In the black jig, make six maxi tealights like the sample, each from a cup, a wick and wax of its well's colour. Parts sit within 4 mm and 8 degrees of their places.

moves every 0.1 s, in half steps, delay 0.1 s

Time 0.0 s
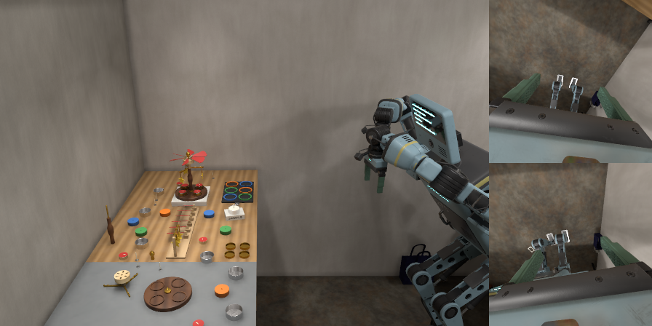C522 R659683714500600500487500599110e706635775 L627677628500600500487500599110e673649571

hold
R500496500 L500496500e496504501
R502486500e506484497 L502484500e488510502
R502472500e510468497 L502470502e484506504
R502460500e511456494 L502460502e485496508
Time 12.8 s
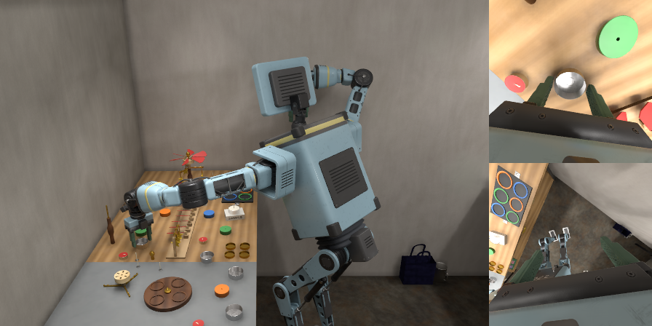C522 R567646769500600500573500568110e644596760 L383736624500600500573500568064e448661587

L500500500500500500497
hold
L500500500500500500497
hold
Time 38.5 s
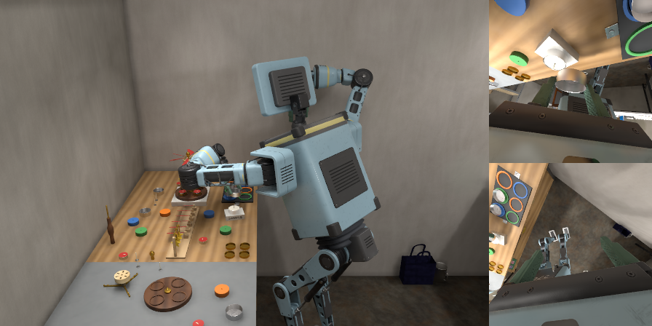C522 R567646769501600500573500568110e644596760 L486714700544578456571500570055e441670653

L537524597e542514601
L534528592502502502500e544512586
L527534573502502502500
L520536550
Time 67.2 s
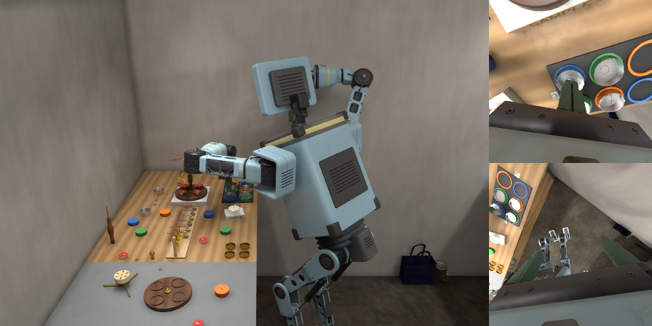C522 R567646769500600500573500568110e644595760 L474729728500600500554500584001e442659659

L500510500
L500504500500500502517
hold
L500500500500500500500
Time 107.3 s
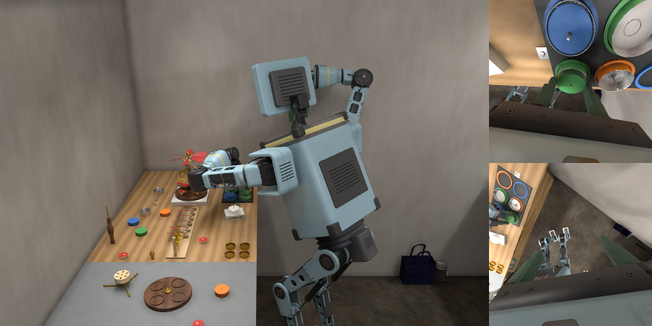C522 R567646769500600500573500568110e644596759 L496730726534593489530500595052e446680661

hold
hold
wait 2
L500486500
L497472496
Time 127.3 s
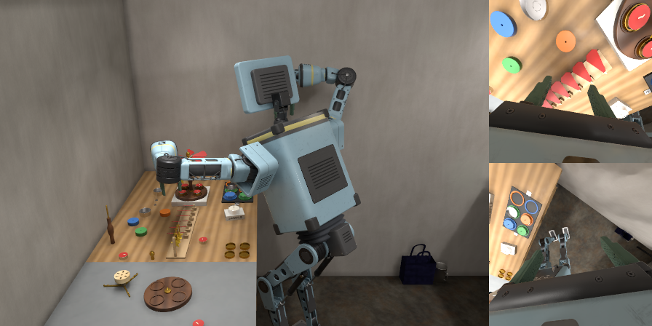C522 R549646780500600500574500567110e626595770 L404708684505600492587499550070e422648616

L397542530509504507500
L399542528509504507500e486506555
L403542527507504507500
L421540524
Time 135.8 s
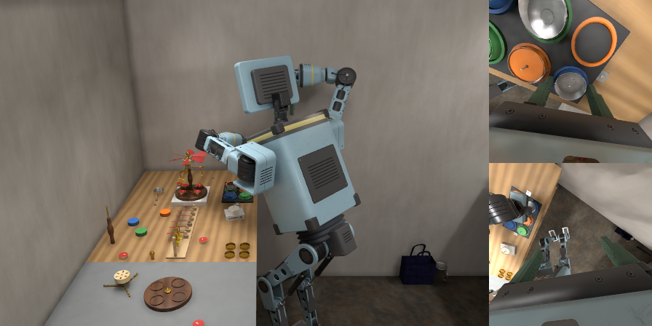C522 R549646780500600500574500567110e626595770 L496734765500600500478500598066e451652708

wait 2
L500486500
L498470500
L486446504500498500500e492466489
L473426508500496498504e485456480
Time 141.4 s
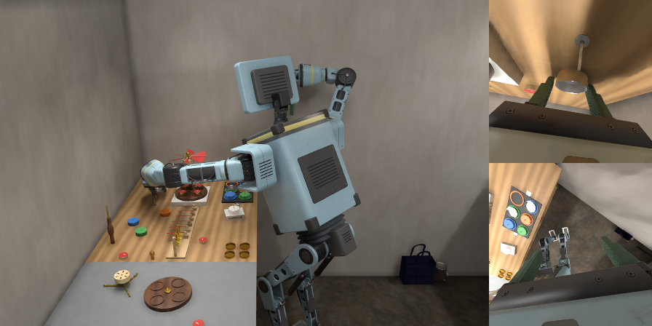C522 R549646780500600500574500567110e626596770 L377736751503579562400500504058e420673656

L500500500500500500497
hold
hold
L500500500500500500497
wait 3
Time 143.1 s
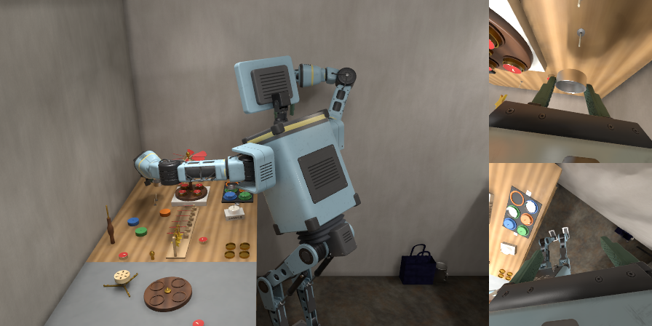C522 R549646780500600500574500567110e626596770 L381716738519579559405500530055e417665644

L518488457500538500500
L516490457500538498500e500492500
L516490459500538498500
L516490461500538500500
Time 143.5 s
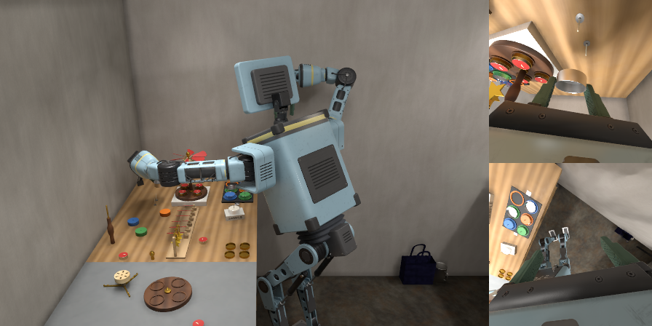C522 R549646780500600500574500567110e626596770 L385714729535579551418500557055e417664643

L518492459498538500500
L520490458498538500500
L520490460500538500500
L520492458500538498500
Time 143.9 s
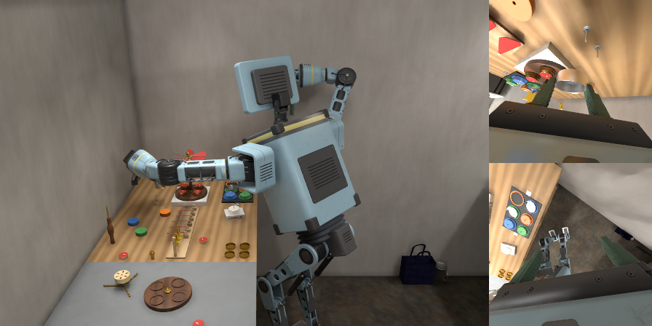C522 R549646780500600500574500567110e626596770 L389711720548579539437499578055e417663644

L522492456498536498500
L525490454498538500500
L529488451500538500500
L536486448500538498500
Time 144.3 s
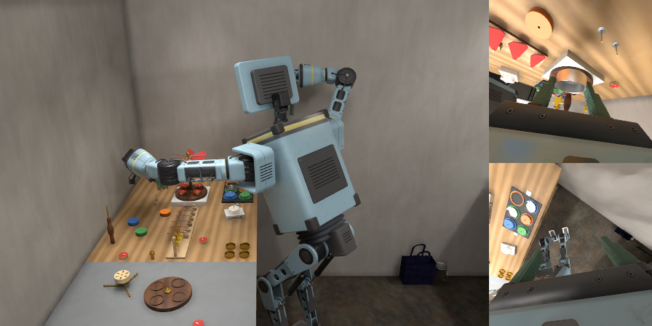C522 R549646780500600500574500567110e626596770 L394710710557579523462500592055e417662641

L542486443500538498500e500486464
L547486438500538500500
L555486437500538500500
L561486438500536498500
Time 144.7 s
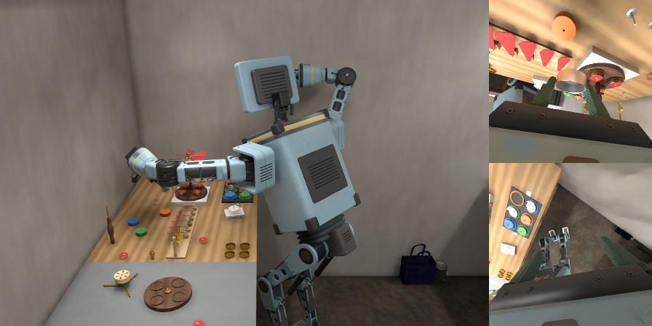C522 R549646780500600500574500567110e626595770 L404707697561579506490500600055e418660631

L568486439500536498500
L576488442500538500500
L581488447500538500500
L584488455500538498500e509492464
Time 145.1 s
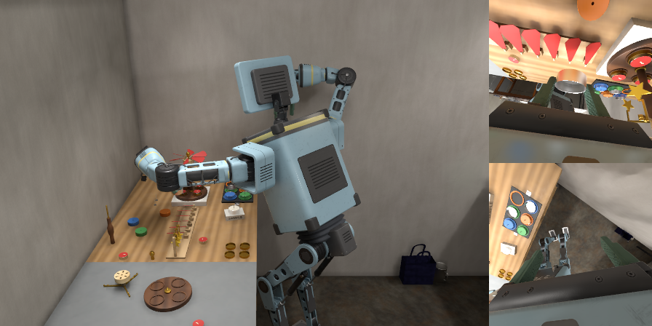C522 R549646780500600500574500567110e626595770 L420704684560579489518500598055e420660619

L587490462500538498500
L585492473498538498500
L582494479498538498500
L579496488500536498500
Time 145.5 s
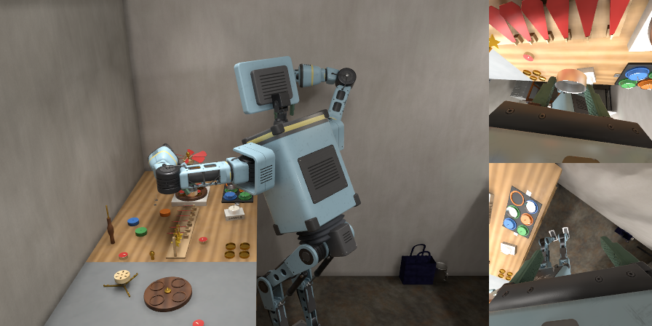C522 R549646780500600500574500567110e626596770 L438702676554579472546500589055e421659616

L576498494500538498500
L571500499500538500500
L567500502500538500500
L564500506500536498500
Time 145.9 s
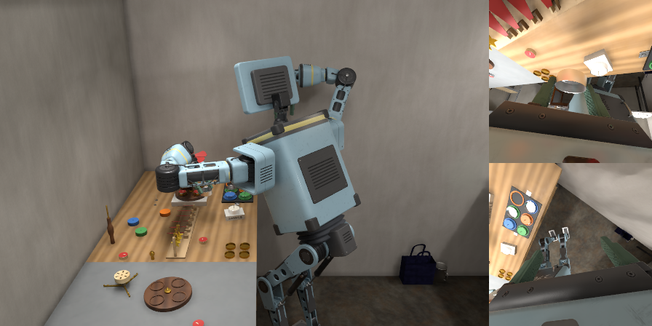C522 R549646780500600500574500567110e626596770 L454702675544579457570500572055e419659624

L560502511500536498500e490494566
L554504520500538500500
L549504529500538500500
L544506536500536498500e503486599
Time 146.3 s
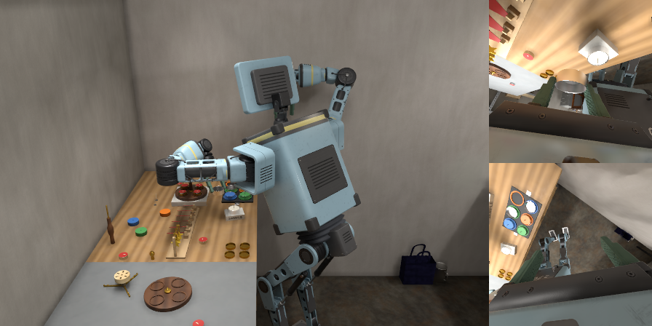C522 R549646780501600500574500567110e626596770 L467702679530579446587501549055e417659641

L537508543500536498500e509464600
L530508548500538500500e518456602
L524510551502538500500e525460597
L520512554502536500500e533468594
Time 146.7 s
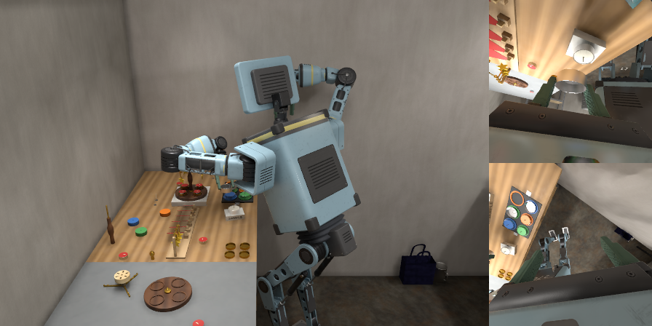C522 R549646780501600500574500567110e626596770 L475704688513579440598500522055e421651664

L517510556500536500500e538464589
L513510559500538500500e544458586
L509512561502538500500e548464578
L507512562502536500500e549470569
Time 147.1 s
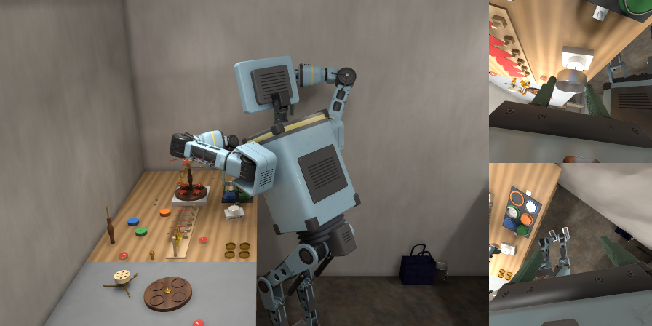C522 R549646780501600500574500567110e626595770 L478706701496579438600500493055e430643683

L504512564500538500500e553476567
L502512562500538500500e556476562
L501512561500538500500e550480551
L499510557502538500500e547484543
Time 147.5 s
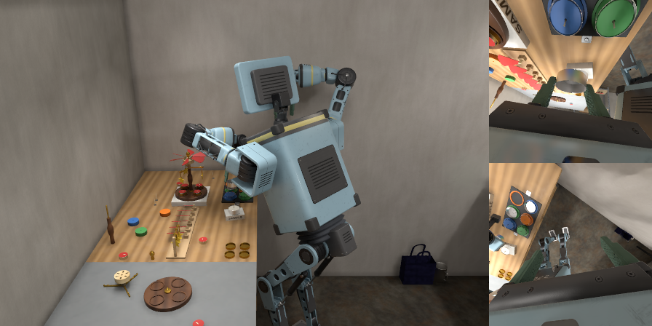C522 R549646780500600500574500567110e626595770 L479709715479578442594500466055e442638696

L498510555502538500500e549482539
L496508555502538500500e544488534
L496510555500538500500e537500531
L496510553500536500500
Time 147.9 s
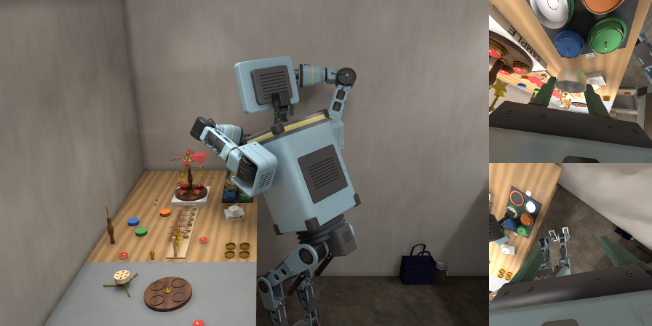C522 R549646780501600500574500567110e626596770 L479711727463579451580500440055e451636704

L496512555502536500500
L497512557502538500500
L497510557500538502500
L495510561500538502500
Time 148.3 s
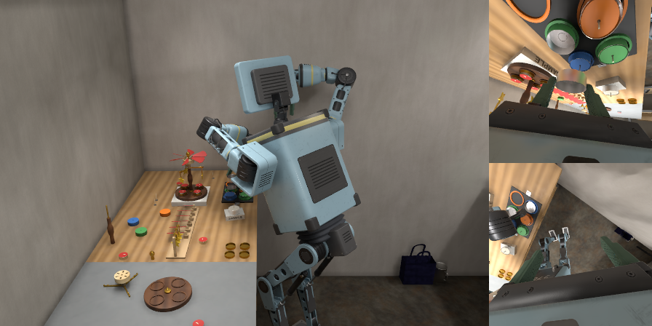C522 R549646780501600500574500567110e626595770 L478714739451579463560500420055e457638709

L492514568500538500500
L492520578500536500500e531512519
L495526584502534500500e532528525
Re500498498 L497530573502526500500e525538520
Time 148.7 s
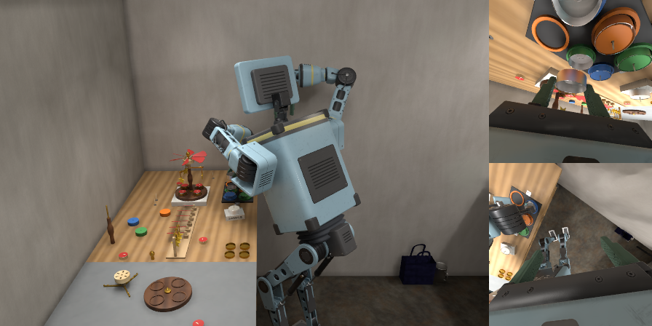C522 R549646780501600500574500567110e626596770 L476718755442579478535500406055e464643714

L496536555500514500500e519544515
L499536531500506500500e510544511
L500528512e498534502
L500516502e496522501
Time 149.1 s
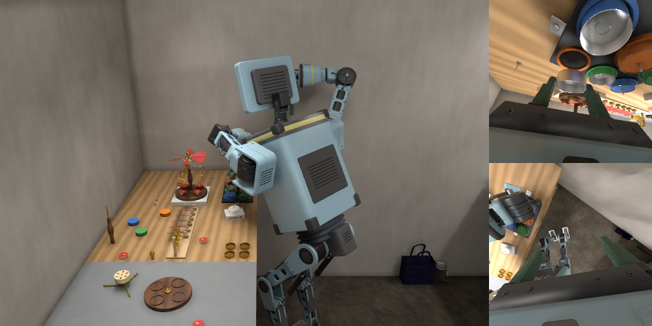C522 R549646780500600500574500567110e626595769 L476725765441579483526499403055e467652717

L500508498e498508500
hold
hold
hold
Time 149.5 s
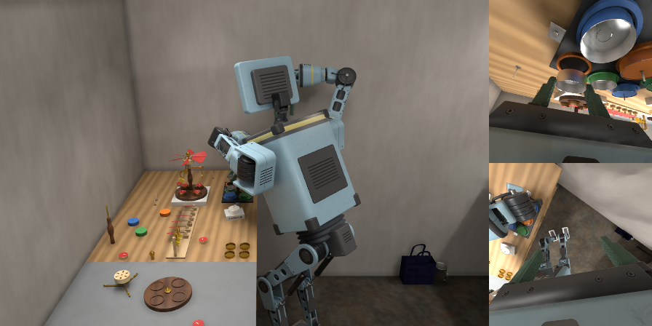C522 R549646780500600500574500567110e626595769 L476726765441579484526500403055e466653717

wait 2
L500508500
L502518500
L502524500
L502526500
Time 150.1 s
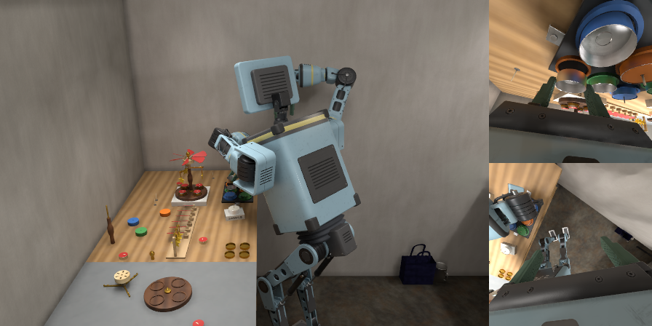C522 R549646780500600500574500567110e626595769 L476729765441579484526500403055e467655717

L500522500
L500514500
hold
L502502500500500500511
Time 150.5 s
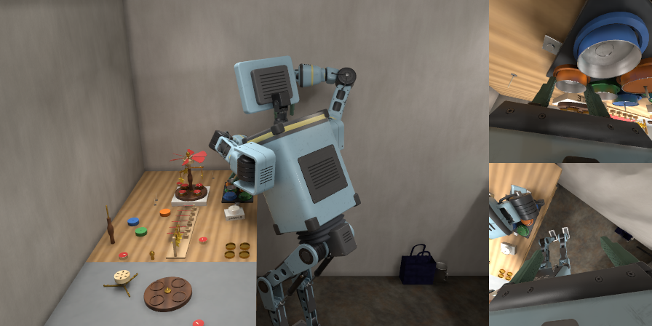C522 R549646780500600500574500567110e626595769 L476733765441579484526500403055e467657718

hold
L500502500
hold
hold
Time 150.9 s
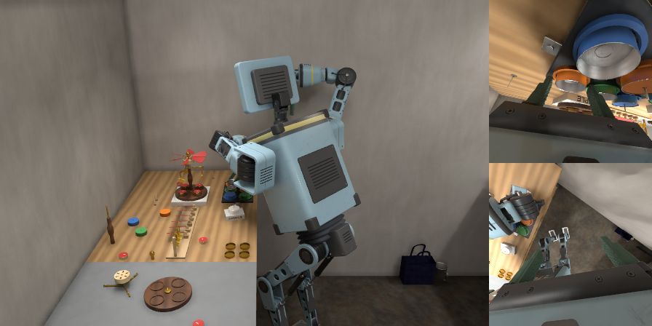C522 R549646780500600500574500567110e626595769 L476733765441579484526500403066e467657718

hold
L500486500
L498472502
L489454510502504498500
L479446521501510496468
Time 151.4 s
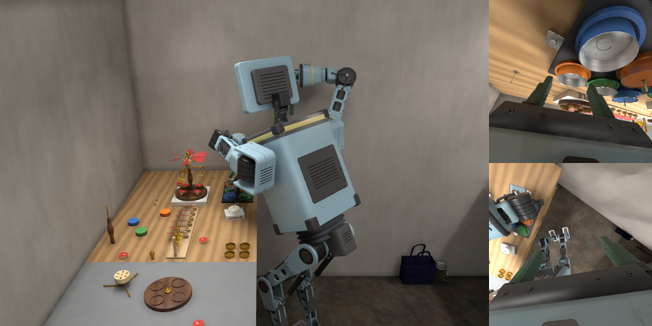C522 R549646780500600500574500567110e626595769 L475727766441579485525500403066e466654717

L465454538502518490500e477464485
L457472549502528486500
L450486554502530484500
L448494557502532484500
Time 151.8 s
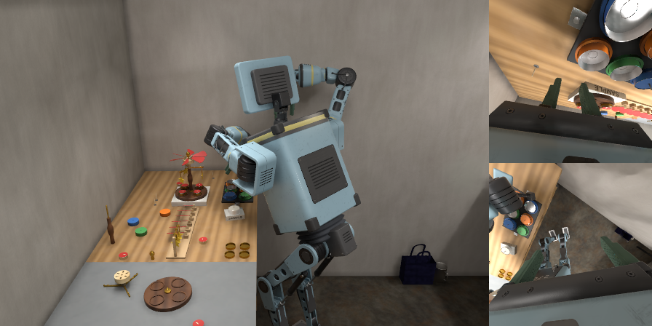C522 R549646780500600500574500567110e626595769 L467720776447585496507500400034e460649714

L448500557500532484500
L450502556500532484500
L454506554498532484500
L455510549498528486500e502518502
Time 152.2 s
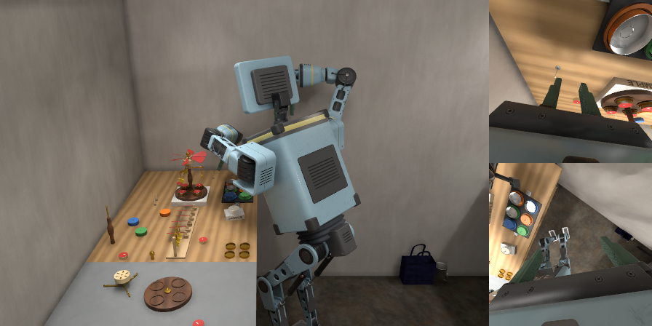C522 R549646780500600500574500567110e626595769 L455720788459591507483500401034e457653712

L464516540498522488500
L470520531499516492500
L485522519499510496500
L495518507
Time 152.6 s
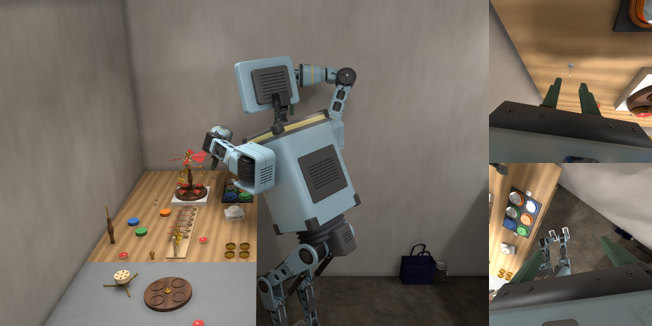C522 R549646780500600500574500567110e626595769 L449725795466593510471500404034e459658714

L500512502
L500506500
hold
hold
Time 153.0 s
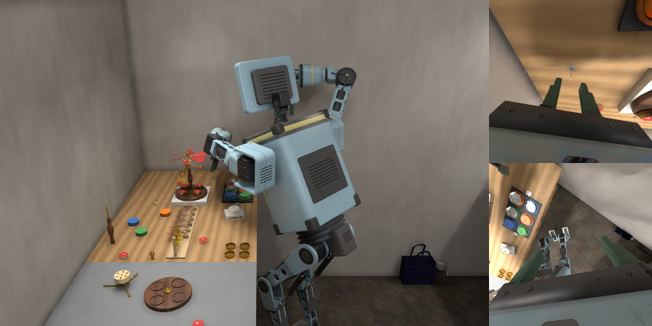C522 R549646780500600500574500567110e626595769 L449726795466593511471500404034e460659714

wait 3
L500508500500502500482
L502518500
L502526500
L502528500
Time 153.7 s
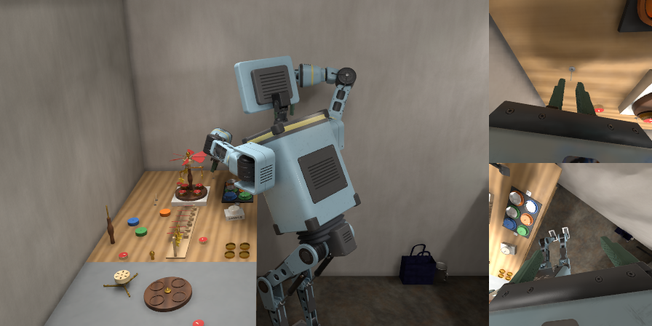C522 R549646780500600500574500567110e626595769 L449729795466593511470500405016e460661714

L500524500
L500516500
hold
L502502500
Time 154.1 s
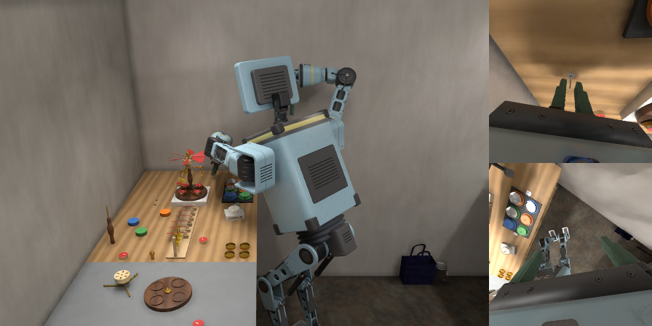C522 R549646780500600500574500567110e626595769 L449733795466593511470500405016e460663714

L500500500500500500484
hold
hold
hold
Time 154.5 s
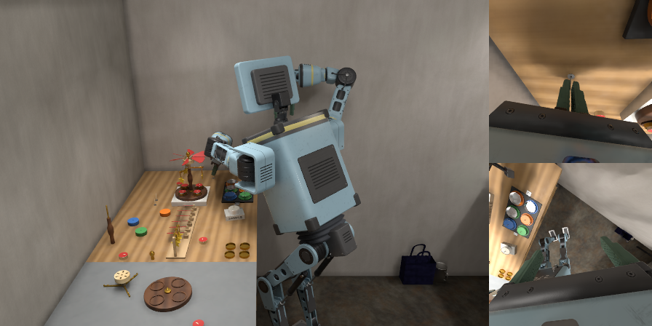C522 R549646780500600500574500567110e626595769 L449733795466593511470500405001e460663714

hold
hold
L500488500
L502470500500498500500
L509446495500496500500
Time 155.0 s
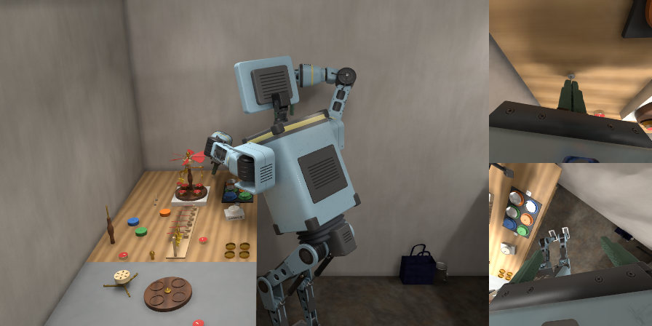C522 R549646780500600500574500567110e626595769 L449730795466593511470500404001e460662714

L522432486500492500500e489450494
L540440474500480500500e493450493
L559462463500470500500e499462496
L568480457500464500500e506472501
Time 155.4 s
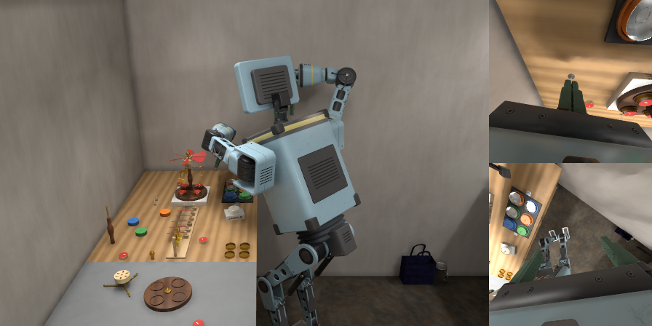C522 R549646780500600500574500567110e626595769 L458718789464593506484500401001e458652713

L572492455500462500500
L572498455500464500500
L574500454500464498500
L572500455500462498500
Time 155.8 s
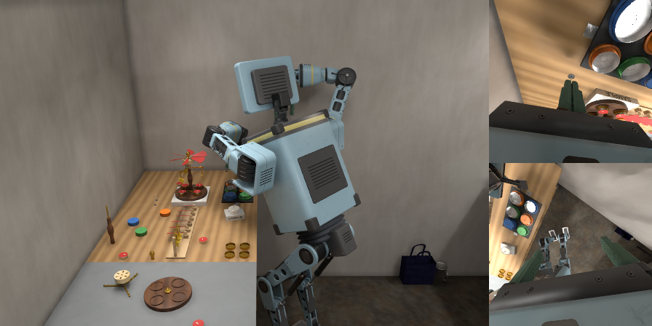C522 R549646780500600500574500567110e626595769 L474717780464593497511501401001e460649714

L574500454498462500500e522492509
L574500454498464500500
L568502457500466500500
L561508462500472498500
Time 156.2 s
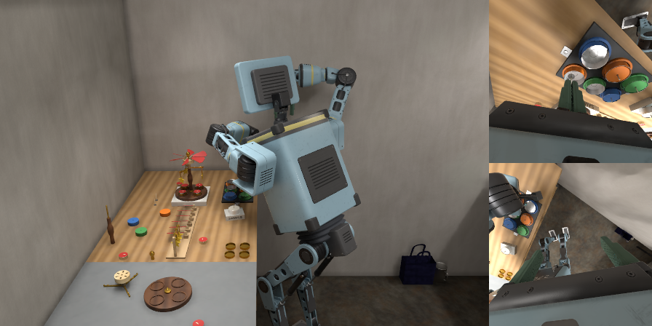C522 R549646780500600500574500567110e626595769 L490717770466593487538500407001e464649716

L548512470500480498500
L529514481500490500500
L515516492
L504512497
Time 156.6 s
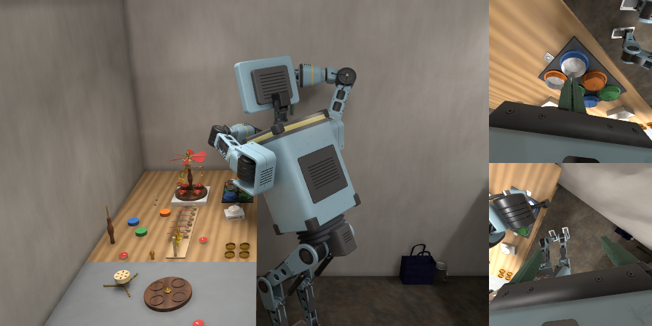C522 R549646780500600500574500567110e626595769 L497720765468593484546500411001e466651717

L500508500
hold
hold
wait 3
L500510500
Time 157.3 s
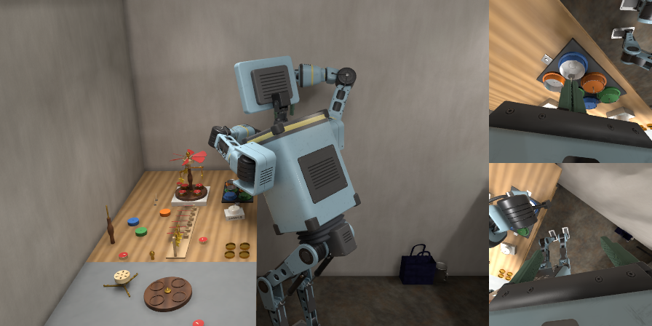C522 R549646780500600500574500567110e626595769 L497721765468593484546500411001e466651717

L502524500e504504501
L502536498e505514503
L500538498e503524504
L500532500e502520502
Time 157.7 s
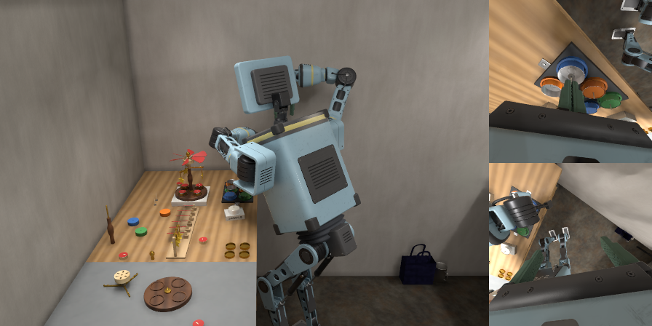C522 R549646780500600500574500567110e626596769 L497728765468593483546500411001e467655717

L500520500e502510502
L500510500
L500504500500500500517
L500502500
